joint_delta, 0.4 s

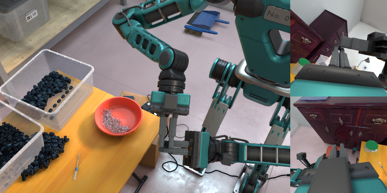R joints 35 56 -44 132 -150 58 -138, 482 -157 342, 77 35 -53, 42 -91 1, 12. L joints 39 8 -82 78 -108 -41 3, 475 -162 309, 60 -69 41, -77 -34 54, 7. Torso joints 35. Camera 833 -17 954, -56 -32 -76, -51 86 1

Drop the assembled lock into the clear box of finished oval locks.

R490506496501498498502489 L502499504500501497500493
